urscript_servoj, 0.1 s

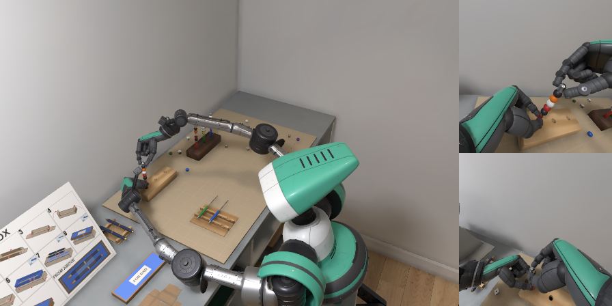R joints 127 31 -94 56 111 -56 37, 748 -114 171, 1 59 -81, 100 -2 0, 4, tips 15 33 124, 16 59 126, 6 44 74, -10 40 66, -22 39 60. L joints 100 8 -66 42 105 -44 29, 751 -100 76, -15 -84 -52, -98 18 0, 0, tips 15 -36 124, 16 -54 126, 7 -45 62, -10 -43 56, -22 -41 51. Torso joints 122. Base. Camera 10 905 1092, 29 -76 -58, -93 -36 1
servoj([2.2199, 0.5474, -1.6429, 0.9774, 1.9428, -0.9780, 0.6458]) # right
rq_move(245) # right
set_thumb([0.015, 0.033, 0.124]) # right
set_index([0.016, 0.059, 0.126]) # right
set_middle([0.006, 0.044, 0.074]) # right
set_ring([-0.010, 0.040, 0.066]) # right
set_little([-0.022, 0.039, 0.060]) # right
servoj([1.7481, 0.1318, -1.1433, 0.7327, 1.8322, -0.7703, 0.5000]) # left
rq_move(255) # left
set_thumb([0.015, -0.036, 0.124]) # left
set_index([0.016, -0.054, 0.126]) # left
set_middle([0.007, -0.045, 0.062]) # left
set_ring([-0.010, -0.043, 0.056]) # left
set_little([-0.022, -0.041, 0.051]) # left
set_torso([0.122])
set_base([0.000, 0.000, 0.0000])

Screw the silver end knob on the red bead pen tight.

servoj([2.2372, 0.5529, -1.6642, 1.0040, 1.9109, -0.9647, 0.7054]) # right
rq_move(255) # right
set_thumb([0.014, 0.036, 0.124]) # right
set_index([0.016, 0.053, 0.126]) # right
set_middle([0.006, 0.043, 0.073]) # right
set_little([-0.021, 0.039, 0.060]) # right
set_thumb([0.016, -0.048, 0.120]) # left
set_index([0.018, -0.042, 0.121]) # left
set_ring([-0.010, -0.042, 0.056]) # left
set_little([-0.021, -0.041, 0.051]) # left
